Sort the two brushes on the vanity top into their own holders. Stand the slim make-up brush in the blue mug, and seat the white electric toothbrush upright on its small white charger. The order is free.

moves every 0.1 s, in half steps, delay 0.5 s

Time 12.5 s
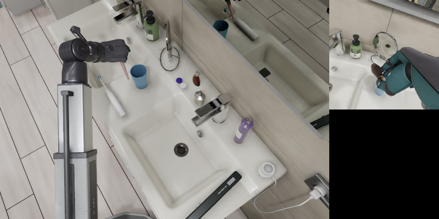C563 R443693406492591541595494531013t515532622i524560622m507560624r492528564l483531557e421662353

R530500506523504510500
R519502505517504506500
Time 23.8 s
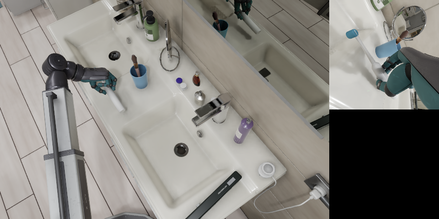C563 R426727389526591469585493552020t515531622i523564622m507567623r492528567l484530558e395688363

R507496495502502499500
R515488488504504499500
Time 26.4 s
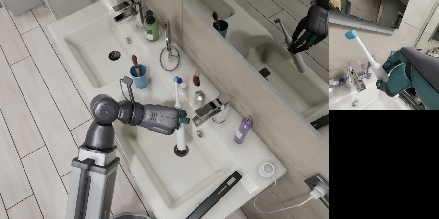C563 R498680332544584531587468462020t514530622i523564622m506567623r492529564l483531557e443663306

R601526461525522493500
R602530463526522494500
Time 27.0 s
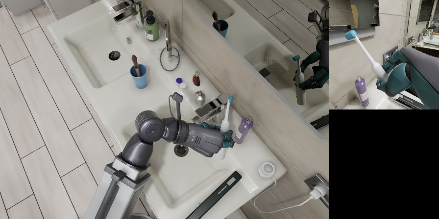C563 R530681319559570542572479434020t514530622i523564622m506567623r492529564l483531557e466667297

R590530476522518496500i499490498m499488495
R576526480518516497500
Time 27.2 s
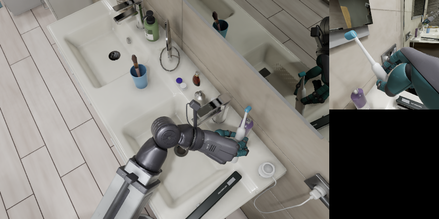C563 R541684314563564544566484427020t514530622i523564622m506567623r492529564l483531557e474670295

R553520488512512498500
R534514493507508497500
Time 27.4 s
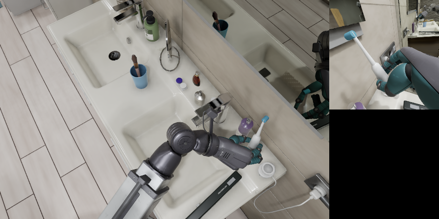C563 R551687311567559545561490421020t514530622i523564622m506567623r492529564l483531557e482674294

R515506499
R505502502
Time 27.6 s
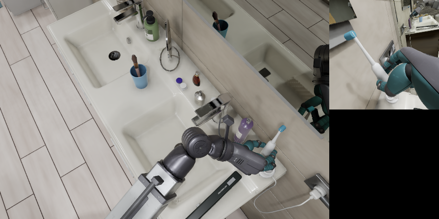C563 R562690307572553544555495417020t514530622i523564622m506567623r492529564l483531557e490677293

hold
hold
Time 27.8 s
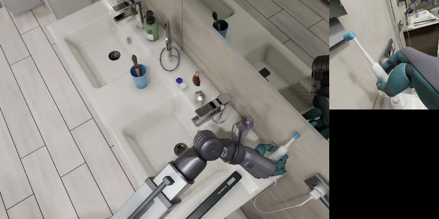C563 R569692305575550544551500414020t514530622i523564623m506566622r492529564l483531557e497679292

hold
hold
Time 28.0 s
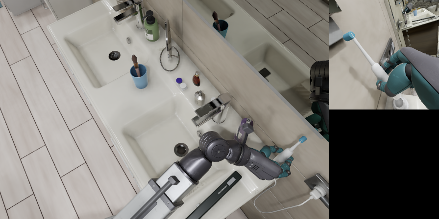C563 R572693304576548543549502413020t514530622i523564623m506566622r492529564l483531557e500681292

hold
R497500503
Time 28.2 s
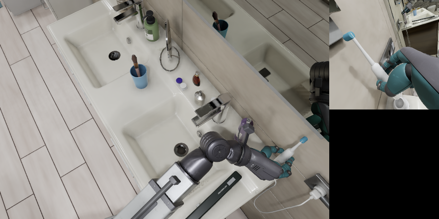C563 R572693305576548543549502413020t514530622i523564623m506566622r492529564l483531557e501681292

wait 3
R498508505503500501500t504521492
R494520507504500500500
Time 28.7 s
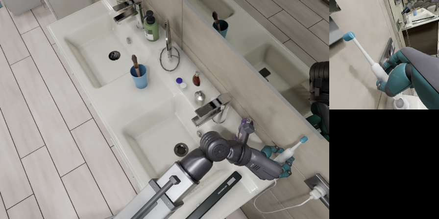C563 R572694305576548543549502413020t514530622i523564623m506566622r492529564l483531557e501681292

R491532505504500499500
R491538505504500499500
R495534504
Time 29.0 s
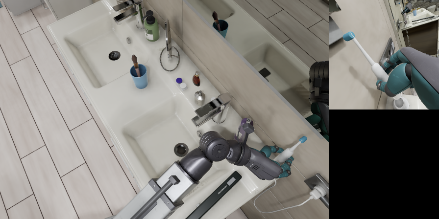C563 R572694305576548543549502413020t514530622i523564623m506566622r492529564l483531557e500681292

R497524503
R499512503
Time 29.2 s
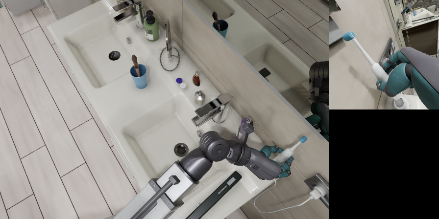C563 R572694305576548544549502413020t514530622i523564623m506566622r492529564l483531557e500682293

hold
hold
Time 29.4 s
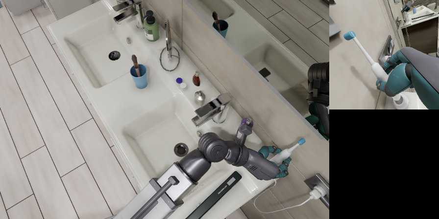C563 R571697305576547544549504413020t515530622i523564623m506566622r492529564l483531557e499684292

hold
R501500502t502521492m500490496
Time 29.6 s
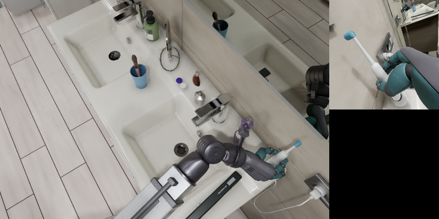C563 R570701306576546545549505413020t515530622i523564623m506566622r492529564l483531557e499688292

R504502499
R506504498
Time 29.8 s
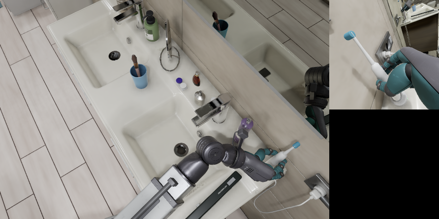C563 R570703306576547545549505413020t515530622i523564623m506566622r492529564l483531557e499689292

R506508500
R504508500
R504508500
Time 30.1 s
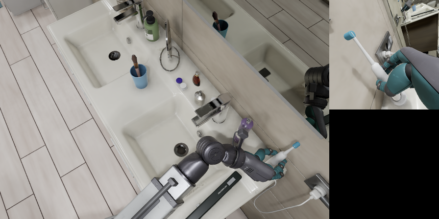C563 R570703306576547545549505413020t515530622i523564623m506566622r492529564l483531557e499689292

R503508501
R501510502
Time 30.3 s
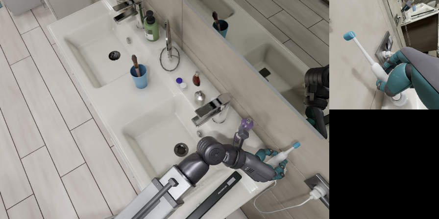C563 R571703305576547545549505413020t515530622i523564623m506566622r492529564l483531557e499689292

R499510503
R499510503
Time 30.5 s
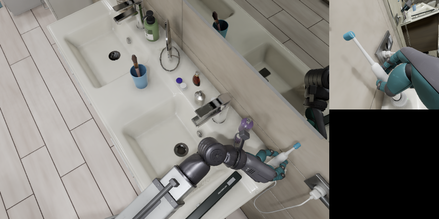C563 R571704305576547545549505413020t515530622i523564623m506566622r492529564l483531557e500690292

R499510503
R498510501
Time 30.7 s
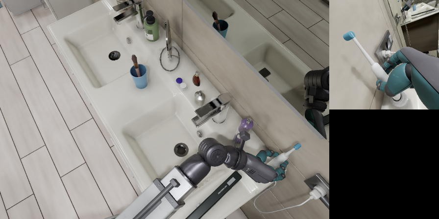C563 R572705305576547545549505413020t515530622i523564623m506566622r492529564l483531557e500691292

R498510501
R499510503
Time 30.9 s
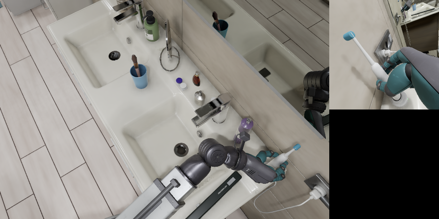C563 R572706305576547545549505413020t515530622i523564623m506566622r492529564l483531557e500691292

R501498502
hold
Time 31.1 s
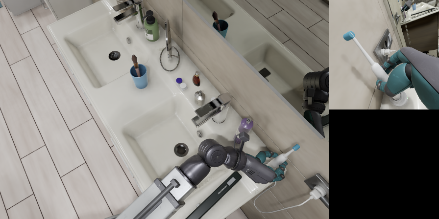C563 R572707305576547545549505413020t515530622i523564623m506566622r492529564l483531557e500692292

hold
hold
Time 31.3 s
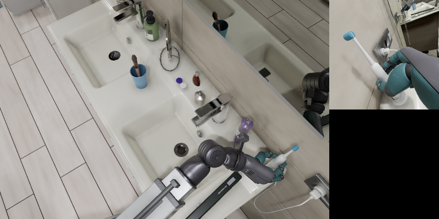C563 R572708305576547545549505413020t515530622i523564623m506566622r492529564l483531557e500693292

R499500503
hold
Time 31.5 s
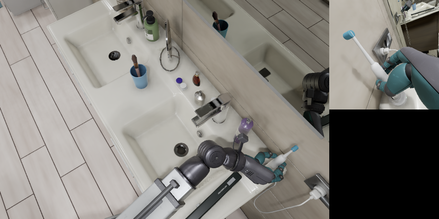C563 R571708305576546545549504413020t516530622i523564623m506566622r492529564l483531557e500694291

Rt501513496i499494499m500493498
Rt500503499i500498499m500498499r500500499
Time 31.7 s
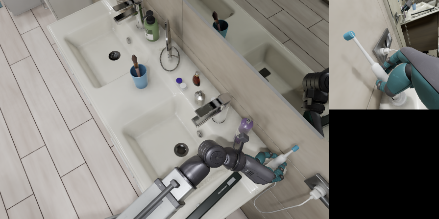C563 R572708305576547545549505413020t515530622i523564623m506566622r492529564l483531557e500693291

Rt500499500i500501500m500501500r500500501
Rr499500500
Rt500500499i500501500m500501500r500500499
Rt500499500i500501500m500501500r500500499
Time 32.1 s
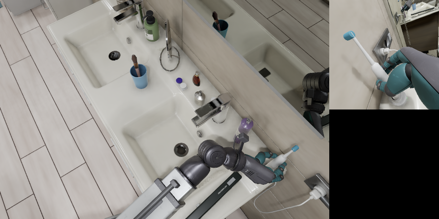C563 R572708305576547545549505413020t515530622i523564623m506566622r492529564l483531557e500693291

Rt500497500i500503500m500504500
Rt500492500i500507500m500507500r500500503l500499504
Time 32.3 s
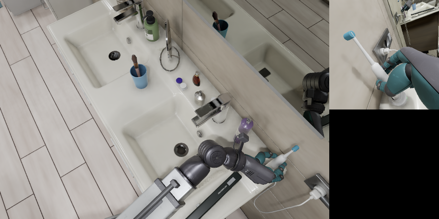C563 R572708305576547545549505413021t515529622i523565623m506567622r492529564l483531557e500693291

Rt500490500i500510500m500510500r499501506l500500504
Rt500492500i500509500l500501509
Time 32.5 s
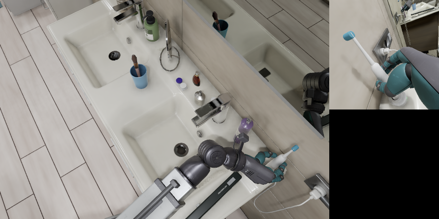C563 R572708305576547545549505413024t515528622i523566623m506568622r492529565l483531557e500693291

Rm500504500l500501505
Rr500501503l500500506
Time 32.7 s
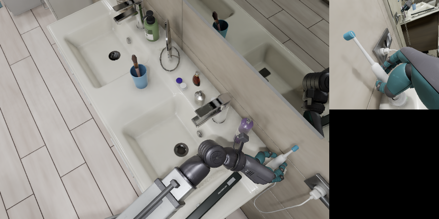C563 R572708305576547545549505413025t515528622i523566623m506568622r492529565l483531557e500693291

R499498503i500501500r500501503l500500505
R493494498t500497500i500503500m500502500r500501503
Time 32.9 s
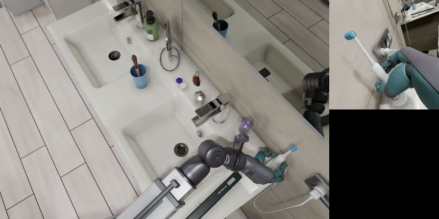C563 R572708305576547545549505413031t515525622i523569623m506572623r492529565l483531557e500693291

R485486493r500501503
R473474487t500497500i500503500m500503500l500501502
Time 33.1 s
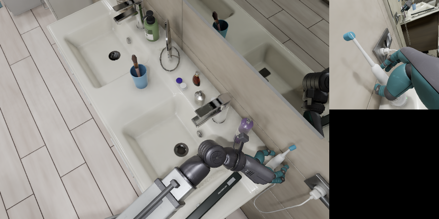C563 R572708305576547545549505413044t515519622i523576623m506578623r492530570l483531561e500693291

R466460483t501498500i500502500r500500502l500501502
R466446483t501497500i500503500m500503500l500501502
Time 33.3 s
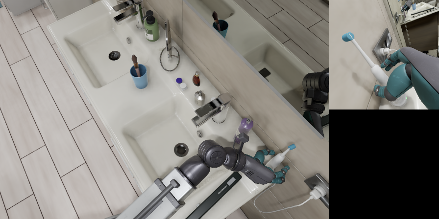C563 R572708305576547545549505413047t515517622i523578623m506579623r492530572l482531564e500693291

R466438485l500501502
R469432486t500496500i500503500m500503500
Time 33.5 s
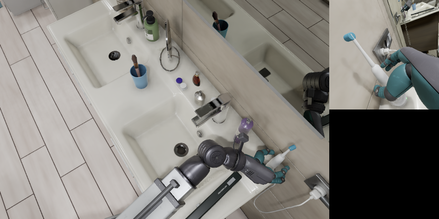C563 R571707305576547545549505413048t515516622i523579623m506579623r492531575l482531567e499693291

R471430485t500498500
R473436485t500497500i500503500m500503500
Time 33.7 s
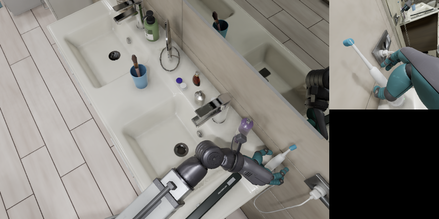C563 R569705303576547545549505413052t514514622i523581623m506581623r492532577l482531568e497691290

R473446487
R481464490
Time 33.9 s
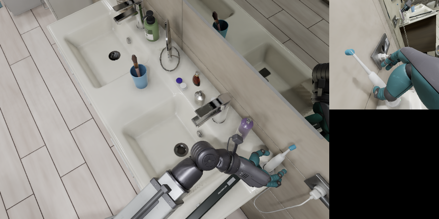C563 R565700301576547545549505413054t515513622i523582623m506583623r492531578l482532570e494687288

R490478495
hold
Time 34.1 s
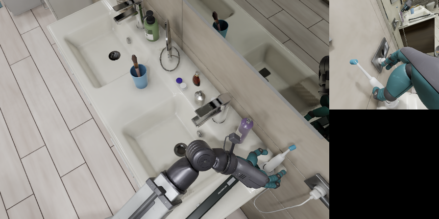C563 R561693299576547545549505413058t515511622i524584623m506584623r492531578l482532570e491681286

R499498503
hold
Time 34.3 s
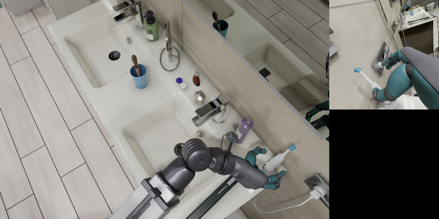C563 R558686297576547545549505413061t515510622i524585623m506586623r492531578l482532570e488676285

hold
R501500502
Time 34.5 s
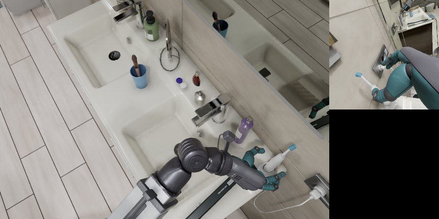C563 R556681296576547545549505413063t515509622i524587623m506587622r492531578l482532570e486672283

hold
hold
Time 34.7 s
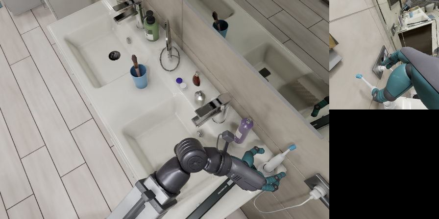C563 R555680295576547545549505413063t515509622i524587623m506587622r492531578l482532570e486671283

hold
hold
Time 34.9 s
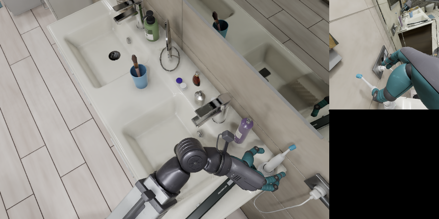C563 R555680296576547545549505413063t515509622i524587623m506587622r492531578l482532570e486671283

hold
hold
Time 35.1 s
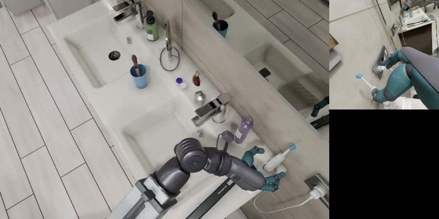C563 R555680295576547545549505413063t515509622i524587623m506587622r492531578l482532570e486671283

hold
hold
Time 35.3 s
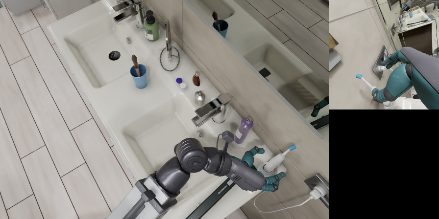C563 R556680295576547545549505413063t515509622i524587623m506587622r492531578l482532570e486671283

hold
hold
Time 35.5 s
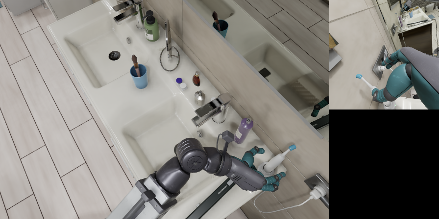C563 R556680295576547545549505413063t515509622i524587623m506587622r492531578l482532570e486671283

done
